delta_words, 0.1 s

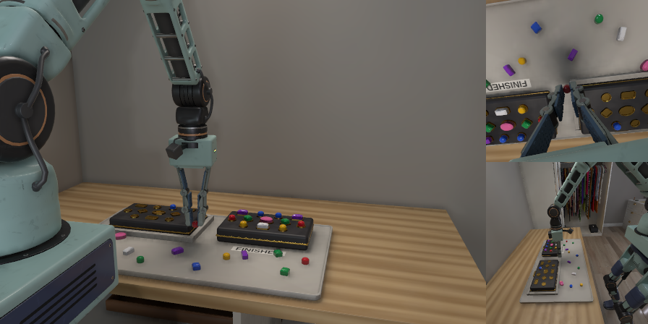R -109 343 944, 0 100 0, -99 0 12, 14. Base. Camera 417, 0 23 97, 100 0 0

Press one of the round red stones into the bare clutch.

R left 11 up 10 away 39 tipaway 0 close 14
